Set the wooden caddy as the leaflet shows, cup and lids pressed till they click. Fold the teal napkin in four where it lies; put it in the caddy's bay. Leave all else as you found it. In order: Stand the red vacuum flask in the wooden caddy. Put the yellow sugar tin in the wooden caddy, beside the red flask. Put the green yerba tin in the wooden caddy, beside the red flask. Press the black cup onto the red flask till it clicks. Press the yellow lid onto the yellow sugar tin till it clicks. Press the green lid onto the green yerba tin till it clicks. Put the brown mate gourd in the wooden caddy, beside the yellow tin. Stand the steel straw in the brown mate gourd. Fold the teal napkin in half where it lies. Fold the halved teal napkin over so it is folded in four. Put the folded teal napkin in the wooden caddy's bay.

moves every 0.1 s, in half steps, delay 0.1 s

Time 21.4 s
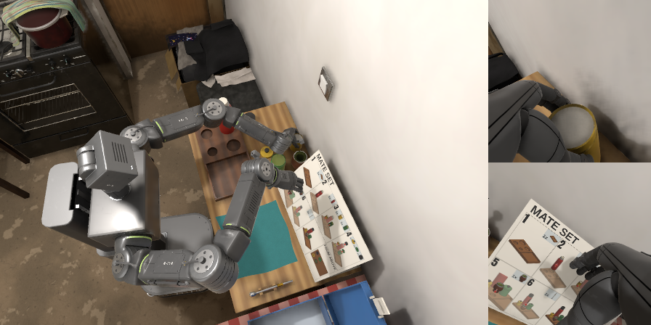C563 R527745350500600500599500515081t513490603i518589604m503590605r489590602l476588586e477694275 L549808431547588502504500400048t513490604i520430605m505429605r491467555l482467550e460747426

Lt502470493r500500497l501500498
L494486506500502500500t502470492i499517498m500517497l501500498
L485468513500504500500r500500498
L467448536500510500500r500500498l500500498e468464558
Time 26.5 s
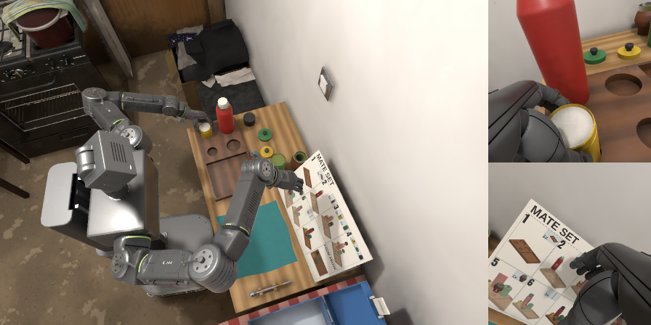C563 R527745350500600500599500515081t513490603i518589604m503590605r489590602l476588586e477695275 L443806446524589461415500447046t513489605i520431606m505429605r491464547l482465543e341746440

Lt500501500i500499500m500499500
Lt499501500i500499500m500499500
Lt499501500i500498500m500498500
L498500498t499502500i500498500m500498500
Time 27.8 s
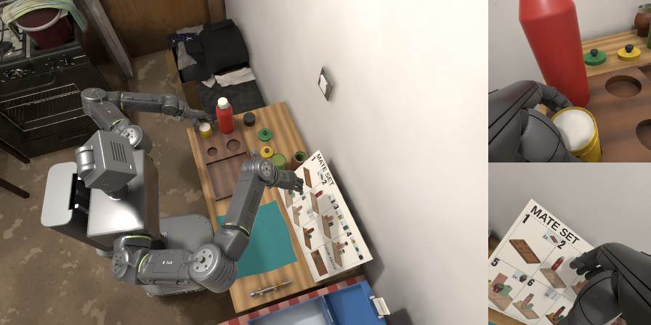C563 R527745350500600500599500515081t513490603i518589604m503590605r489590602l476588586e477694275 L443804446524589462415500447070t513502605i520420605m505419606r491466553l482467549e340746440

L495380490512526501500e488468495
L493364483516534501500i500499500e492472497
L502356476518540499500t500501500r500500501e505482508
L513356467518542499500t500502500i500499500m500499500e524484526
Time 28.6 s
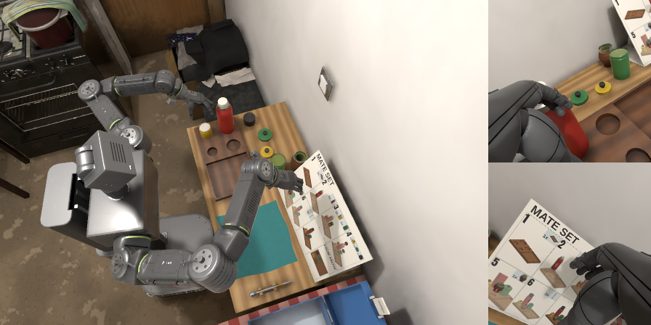C563 R527745350500600500599500515081t513490603i518589604m503590605r489590602l476588586e477695275 L447766439512595471403505478074t512504605i520417606m505417606r492466556l482467550e345738445

L623504417518536499500
L625520417516536499500t500501500i500499500m500499500
L626532421516534499500
L626538423516534499500
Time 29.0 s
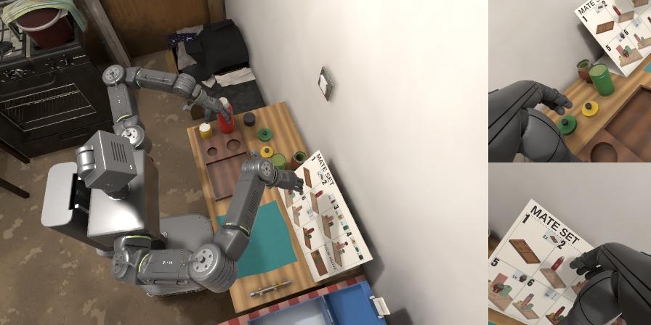C563 R527745350500600500599500515081t513490603i518589604m503590605r489590602l476588586e477695275 L466765427506598479400505499077t512506605i520416606m505416606r492466556l482467550e369734459

L628544427516532499500
L628548431514532499500e670506501
L627552433514530497500e665506486
L627554437514530497500
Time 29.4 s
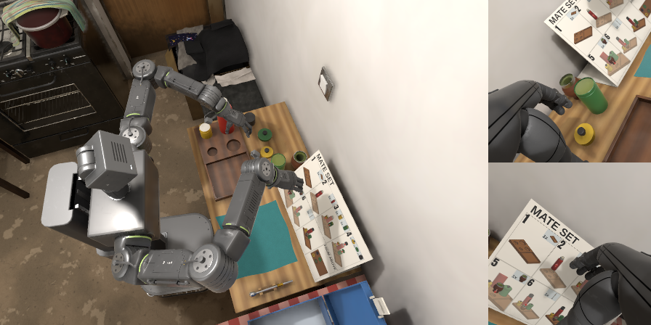C563 R527745350500600500599500515081t513490603i518589604m503590605r489590602l476588586e477694275 L487771417501599486402504518077t512506605i520416605m505416606r492466556l482467550e398734463

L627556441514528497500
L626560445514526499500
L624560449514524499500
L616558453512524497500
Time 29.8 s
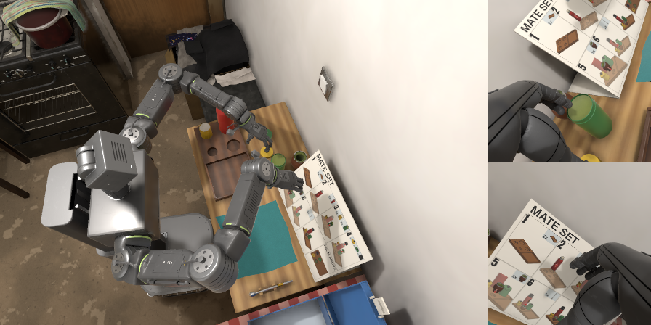C563 R527745350500600500599500515081t513490603i518589604m503590605r489590602l476588586e477694275 L507780408499600493406502534077t512506605i520416605m505416606r492466556l482467550e422736459

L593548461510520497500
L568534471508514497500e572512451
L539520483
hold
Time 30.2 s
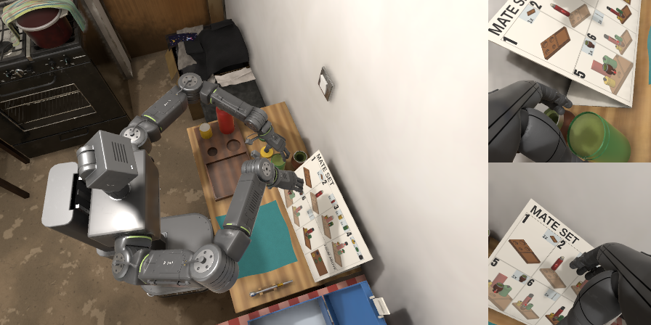C563 R527745350500600500599500515081t513490603i518589604m503590605r489590602l476588586e477694275 L524788402499600499411499545077t512506605i520416605m505416606r492466556l482467550e439739450

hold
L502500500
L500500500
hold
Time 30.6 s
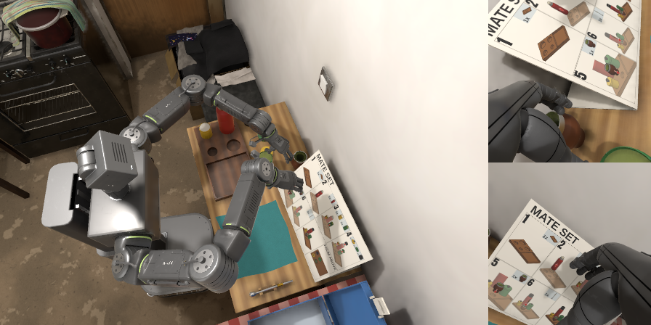C563 R527745350500600500599500515081t513490603i518589604m503590605r489590602l476588586e477694275 L527790401500600500411500546077t512506605i520416605m505416606r492466556l482467550e441739448

hold
L488494499500492500500
L478490502500484500500
L466486503500472500500
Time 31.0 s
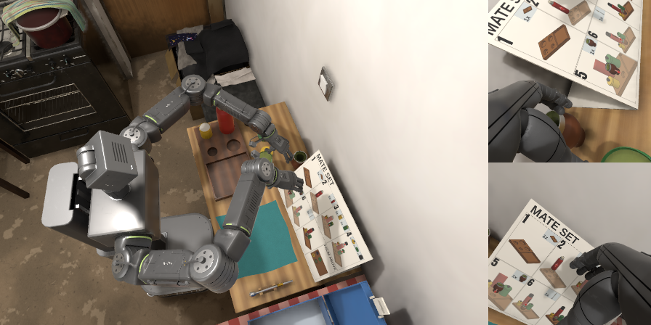C563 R527745350500600500599500515081t513490603i518589604m503590605r489590602l476588586e477694275 L526790401500600500410500544077t512506605i520416605m505416606r492466556l482467550e441739448

L456486505500462500500
L451492506500454500500
L451498506500452500500
L455502509500452500500
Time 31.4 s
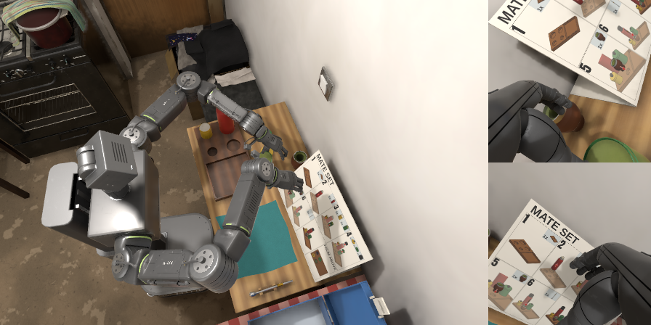C563 R527745350500600500599500515081t513490603i518589604m503590605r489590602l476588586e477694275 L520788402500600500403500525077t512506605i520416605m505416606r492466556l482467550e436738451

L459506509500456500500
L467506506500464500500
L476504504500472500500
L486502501
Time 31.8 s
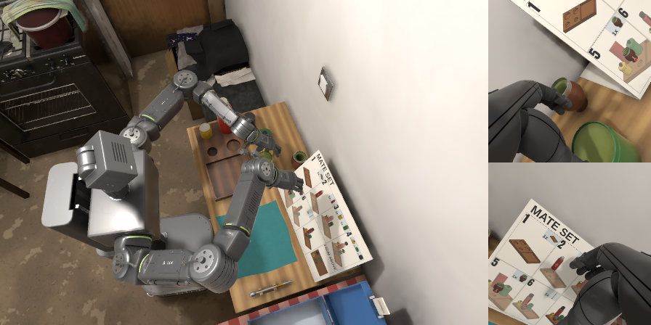C563 R527745350500600500599500515081t513490603i518589604m503590605r489590602l476588586e477694275 L514789404500600500400500501077t512506605i520416605m505416606r492466556l482467550e433738454

L492500499
hold
hold
hold
L498518496e506498496
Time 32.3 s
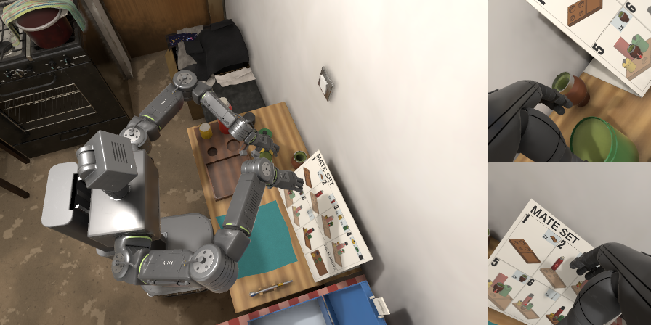C563 R527745350500600500599500515081t513490603i518589604m503590605r489590602l476588586e477694275 L512789404500600500400500496077t512506605i520416605m505416606r492466556l482467550e432739454

L498536496e504510496
L496552496e506516494
L496554498t500497500i500502500m500502500
L496552498t500495500i500504500m500504500
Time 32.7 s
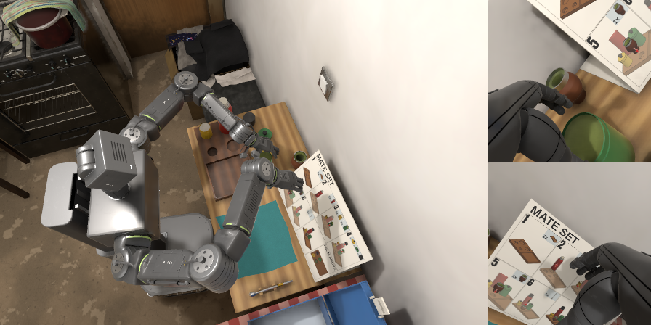C563 R527745350500600500599500515081t513490603i518589604m503590605r489590602l476588586e477694275 L512795404500600500400500496077t512506605i520416606m505416606r492466556l482467550e433740453

L498544498i500504500
L498530498t500496500i500504500m500504500
Lt500496500i500504500m500504500
Lt500496500i500504500m500504500
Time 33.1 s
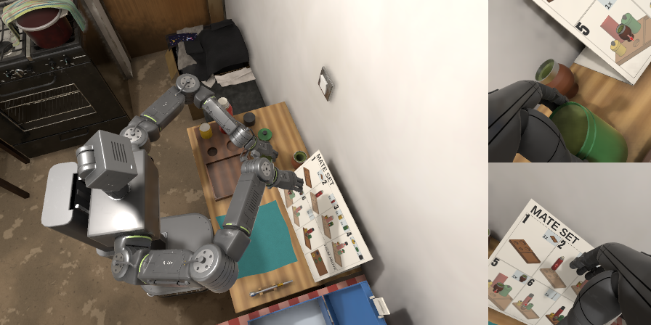C563 R527745350500600500599500515081t513490603i518589604m503590605r489590602l476588586e477694275 L512802404500600500400500496066t513500605i520422606m505421606r492466556l482467550e433743453

Lt500496500i500504500m500505500
L498498498t500496500i500504500m500505500
Lt500496500i500499500m500505500
Lt500494500i500502500m500502499
Lt501482499i500508500m500507499r500500498l500499498
Lt502471496i499514499m500513497l501500498
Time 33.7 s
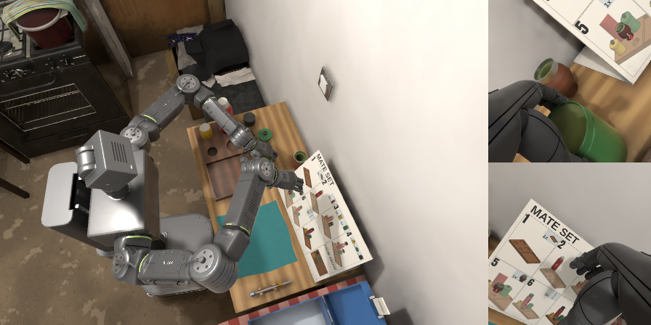C563 R527745350500600500599500515081t513490603i518589604m503590605r489590602l476588586e477694275 L512802404500600500400500496057t513495605i520425605m505425605r492466555l482467549e433743453

L498494498t502470495i499515499m500515497r500500497l501500498
L494474500t502469494i499517499m500517497l501500498
L488448503r500500498
L467424518r500500498l500500498
L443410534t501469494r500500498l500500498
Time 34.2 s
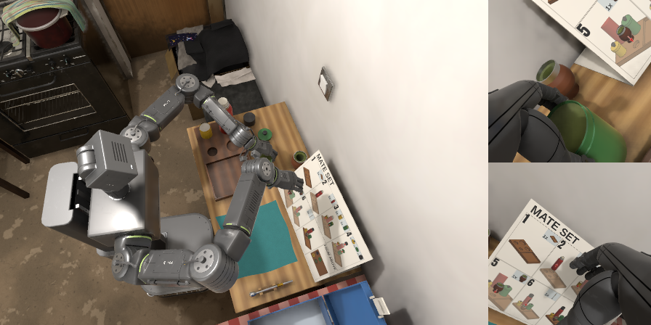C563 R527745350500600500599500515081t513490603i518589604m503590605r489590602l476588586e477694275 L512800404500600500400500496055t513494605i521426605m505426605r492466552l483467547e433742453

L418420554
L398438571r500500498l500499498
L387464582
L385486586
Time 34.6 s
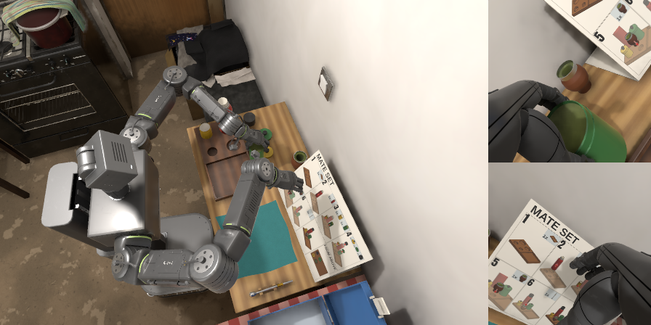C563 R527745350500600500599500515081t513490603i518589604m503590605r489590602l476588586e477694275 L501787411500600500400500496055t513494605i521426605m505426605r492466550l482467544e419737460

L389510584t502469494i498517499r500499499l500499499
L400530577
L419538560
L443536542
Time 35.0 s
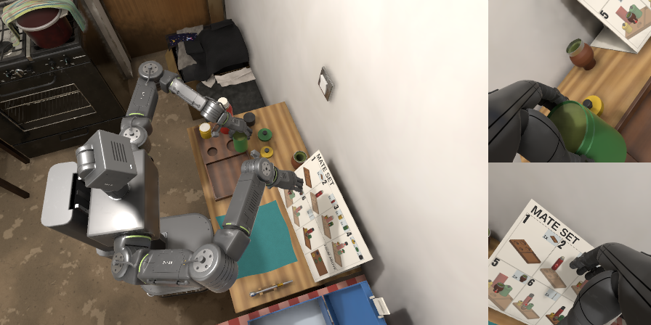C563 R527745350500600500599500515081t513490603i518589604m503590605r489590602l476588586e477694275 L483787424500600500400500496055t513494605i520426605m505426605r492466548l482465543e396735464

L466522524r500499499
L483512511
hold
hold
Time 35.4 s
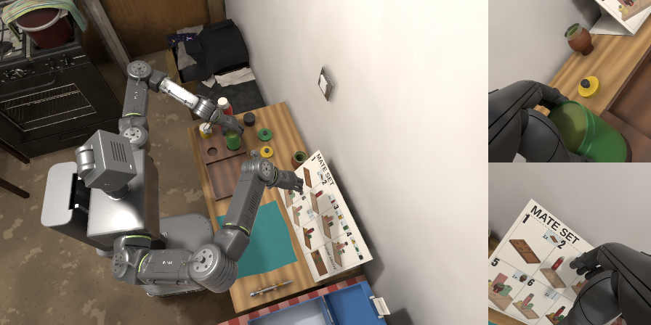C563 R527745350500600500599500515081t513490603i518589604m503590605r489590602l476588586e477694275 L476792430500600500400500496055t513494605i520426605m505426605r492465548l482465543e386735463

L498496498500498500500
L498496498
hold
hold
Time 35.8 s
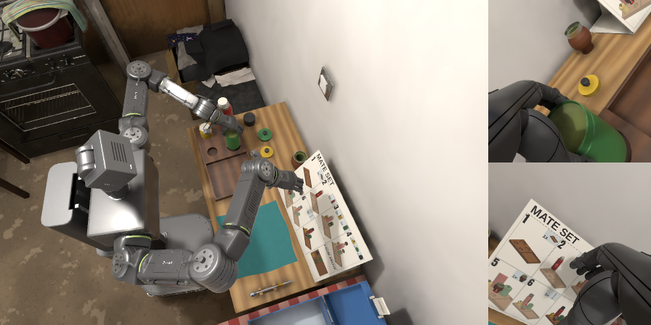C563 R527745350500600500599500515081t513490603i518589604m503590605r489590602l476588586e477694275 L476792430500600500400500496055t513494605i520426605m505426605r492465547l482465543e386735463

L498508498
L496520496
L496530496
L498532498500500498500
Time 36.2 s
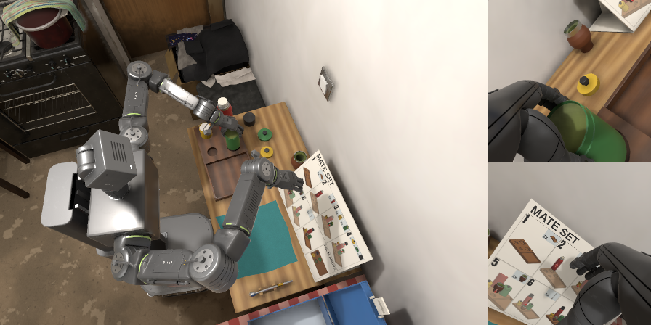C563 R527745350500600500599500515081t513490603i518589604m503590605r489590602l476588586e477694275 L476794430500600500400500496055t513494605i520426605m505426605r492465547l482465543e386735463

L498530498
L498528498
L498518498
hold
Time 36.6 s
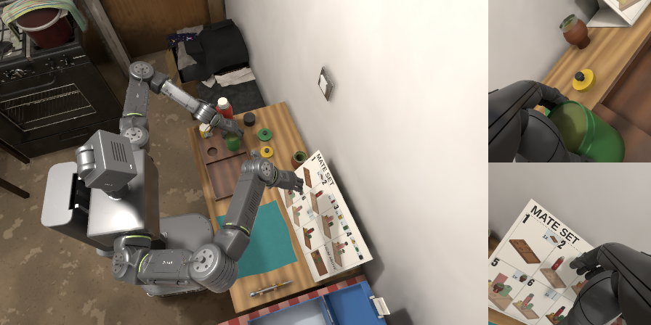C563 R527745350500600500599500515081t513490603i518589604m503590605r489590602l476588586e477694275 L476800430500600500400500495055t513494605i520426605m505426605r492465547l482465543e387735463

hold
hold
Lt502476496i498513499m501513498r500499499
Lt500492500i499504500m500504500r500499500
Lt500501500i500499500m500499500r500501500
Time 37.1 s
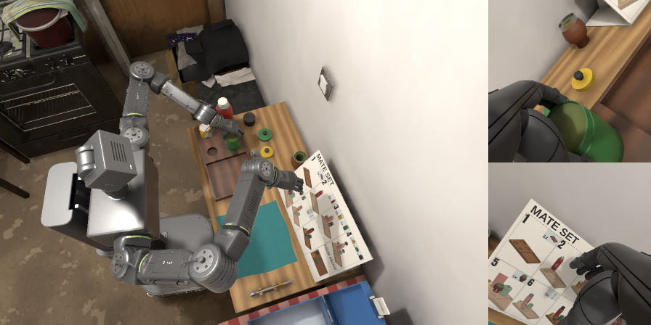C563 R527745350500600500599500515081t513490603i518589604m503590605r489590602l476588586e477694275 L476800430501600500400501495056t513494605i520426605m505426605r492464547l482465543e388736463

L498500498t500501500i500499500m500499500r500501500
Lt500501500i500498500m500498500
Lt500502500i500498500m500498500
Lt500506500i500495500m500495500r500500501l500500501
Lt500510500i500490500m500490500r500501503l501502502
L498498498i500493500m500493500l500502504
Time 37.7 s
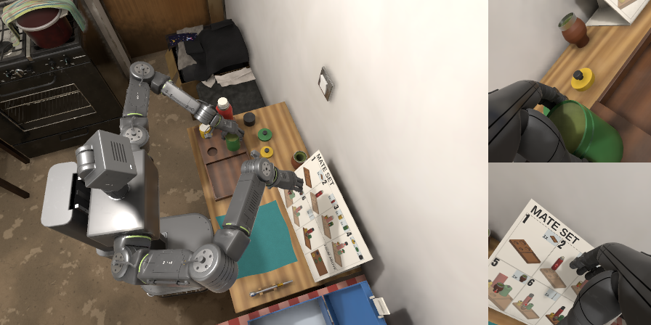C563 R527745350500600500599500515081t513490603i518589604m503590605r489590602l476588586e477694275 L476801430500600500400500495065t512499604i520422605m505422605r492465547l482465543e388736463

Lt500504500i500498500m501497500r500501505l500501503
L498494498
L498476498t500499500r500500503l500500501
L500452498500502500500r500500503l500500503
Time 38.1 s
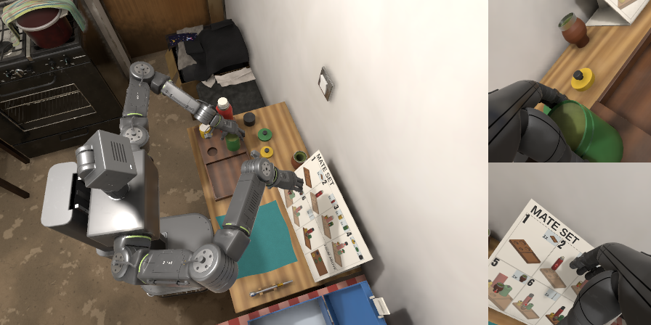C563 R527745350500600500599500515081t513490603i518589604m503590605r489590602l476588586e477694275 L476801430501600500400501495079t512507604i520415606m505415605r492466553l482467547e388736463

L514432497500510500500t500494501i499503500m500503500
L534420499500520500500t500499500i499500500m499500500
L558420502500530500500i500500499m499500500
L580424508500540500500t500501500i500499500m500501500
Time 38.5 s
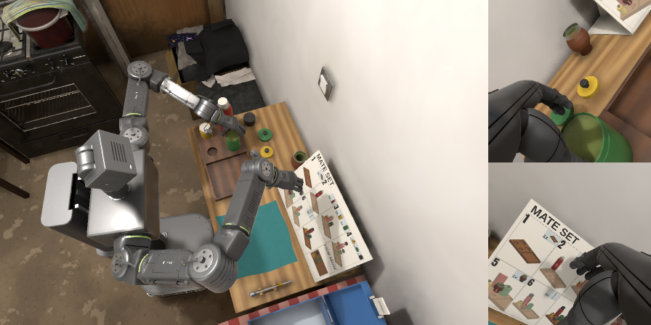C563 R527745350500600500599500515081t513490603i518589604m503590605r489590602l476588586e477694275 L478792430500600500400500500074t512503605i520417606m505417605r492466555l482467549e387735463

L595436519500546500500t500501500i500501500m500501500
Re502504502 L604450534500548498500m501500500e591496495
L604470552500548498500t500494501i500503500m500502500r500500499
L603486568500550498500t500499500i500501500m500501500r499500500
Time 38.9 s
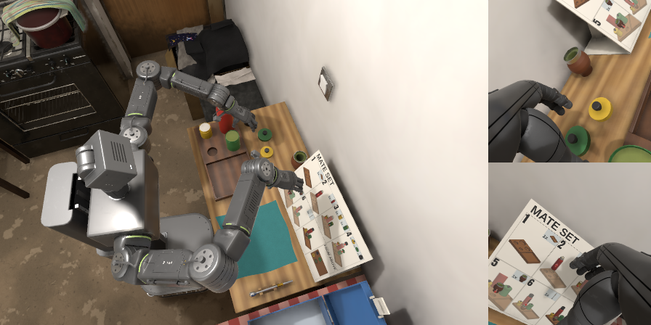C563 R527745350500600500599500515081t513490603i518589604m503590605r489590602l476588586e477694275 L492782433499600499403499523075t512505605i520417606m505417605r492466555l482467550e399735463

L594504583502550498500t500493501i500503501m500504500r500500499
L585520597502550498500t500502499i500499500m500501500r500500501
L562540607502548498500t500497500i500502500m500502500r500499500
L534556613502548498500t500503499i500499499m500498500
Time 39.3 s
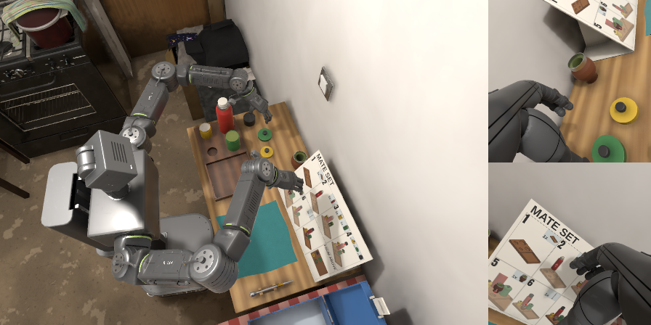C563 R527745350500600500599500515081t513490603i518589604m503590605r489590602l476588586e477694275 L508781446499600499413499549068t512500605i520419606m505420605r492467555l482467550e415735461

L490572602502548498500
L452584583502548498500
L420590556502544498500r500501500
L409586531500540498500
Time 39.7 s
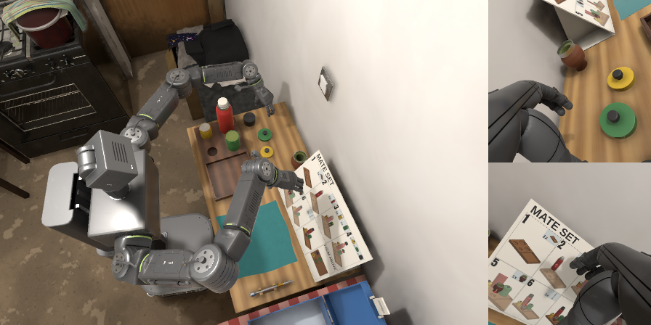C563 R527745350500600500599500515081t513490603i518589604m503590605r489590602l476588586e477694275 L510791463500600500429500570072t512502605i520418605m505418605r492466555l482467550e425740457

L417570514500532500500
L438550503500524500500
L460528499
hold
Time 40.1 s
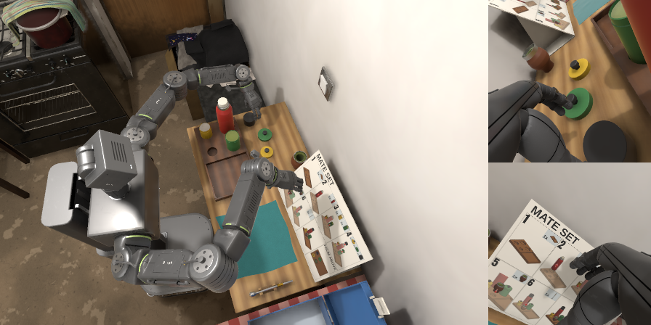C563 R527745350500600500599500515081t513490603i518589604m503590605r489590602l476588586e477694275 L497804467500600500444501583072t512503604i520418605m505418605r492467555l482467550e420745459

hold
hold
L498498498
hold
L498508500502502500500
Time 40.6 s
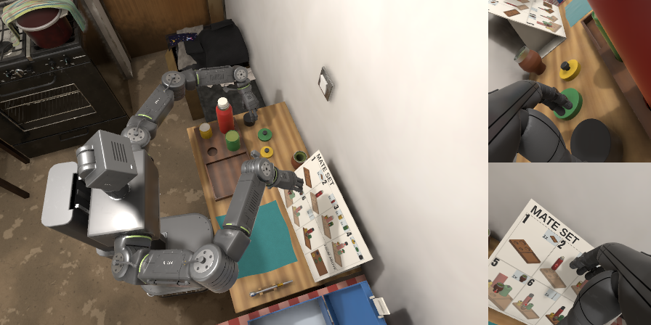C563 R527745350500600500599500515081t513490603i518589604m503590605r489590602l476588586e477694275 L494805467500600500446500584072t512503604i520418605m505418605r492467555l482467550e418745459

L498524500
L496538500e519512493
L496548500
L496548500t500495500i500506500m500505500
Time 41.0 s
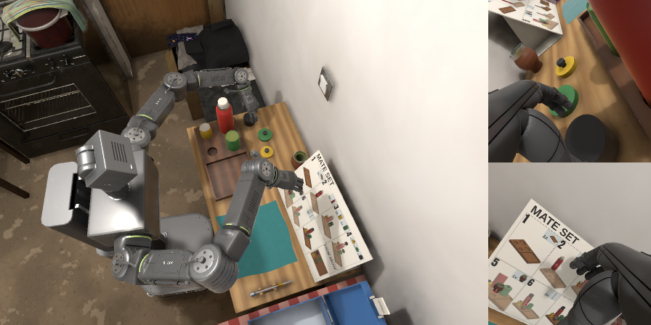C563 R527745350500600500599500515081t513490603i518589604m503590605r489590602l476588586e477694275 L494810468500600500447500585072t512503604i520418605m505418605r492467555l482467550e419746459

L498544498
L498532498t500495500i500506500m500505500
Lt500495500i500506500m500505500
L498506498t500495500i500506500m500505500
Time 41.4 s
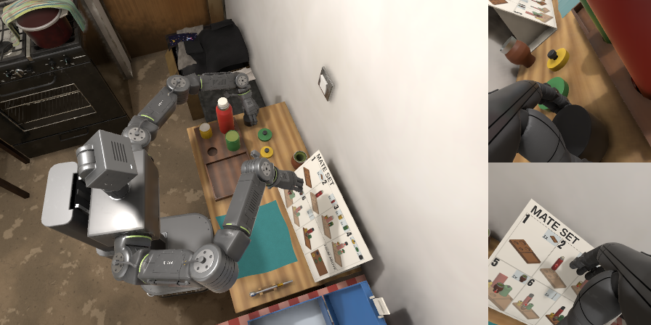C563 R527745350500600500599500515081t513490603i518589604m503590605r489590602l476588586e477694275 L494817468500600500447500585060t513497605i520425605m505423605r492467555l482467550e421749457

Lt500495500i500506500m500505500
Lt500501500i500501500m500505500
Lt500501500m500505500
Lt501488500i500506500m500504499
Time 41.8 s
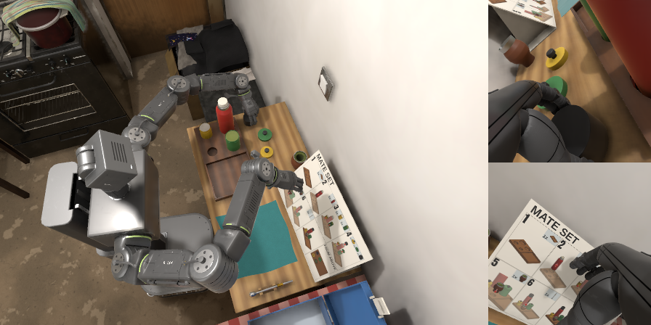C563 R527745350500600500599500515081t513490603i518589604m503590605r489590602l476588586e477694275 L494817468500600500447500585055t512496604i520428605m505429605r492467555l482467550e422750457

Lt503463493i499517498m500514497r500499498l501500499
Lt505446480i498527494m499523492r500500497l501500498
Lt506444475i497530492m499527490
L492488501t507444473i497533491m500529489r500500498l500500498
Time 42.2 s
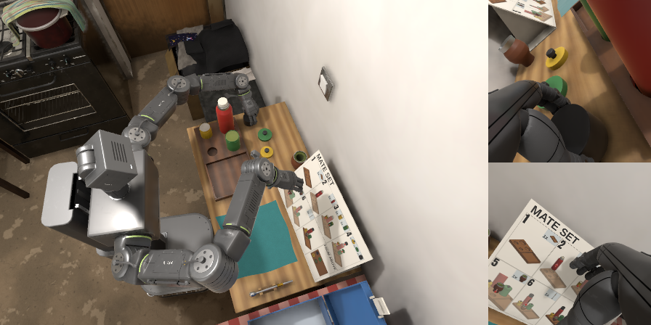C563 R527745350500600500599500515081t513490603i518589604m503590605r489590602l476588586e477694275 L494817468500600500447500585050t512492605i520429605m504430605r492466553l482467548e422750457

L483468507500498500500t507445474r500500498l500500498
L462444519500496500500r500500498
L437426535500492500500t507445473m499529490r500500498l500499498
L412416547500490500500
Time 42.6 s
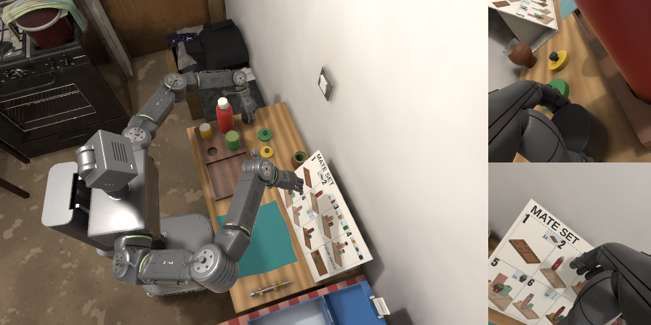C563 R527745350500600500599500515081t513490603i518589604m503590605r489590602l476588586e477694275 L491812470500600501446500584050t512492605i521430605m506429605r492467551l482467546e419748459

L400410555500488500500r500500498l500499498
L396406554500488500500
L394402550500488502500
L395398542500488502500t507445474r500499499l500499499
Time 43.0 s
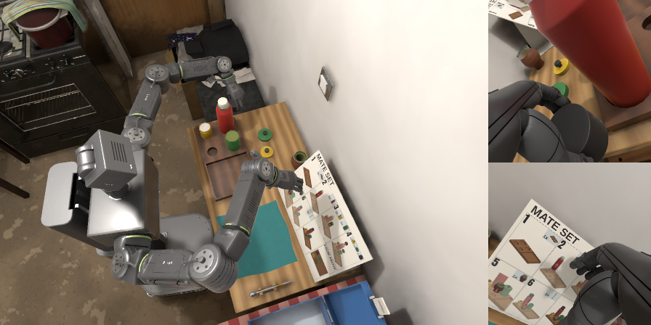C563 R527745350500600500599500515081t513490603i518589604m503590605r489590602l476588586e477694275 L475798478500600501440499580050t512492604i521429605m506429605r492467549l482465544e402740463

L395394536500488502500
L404400525498490500500
Re502502506 L423412516498492500500e434460493
L439424505498494500500t508445473r499499499e451454490
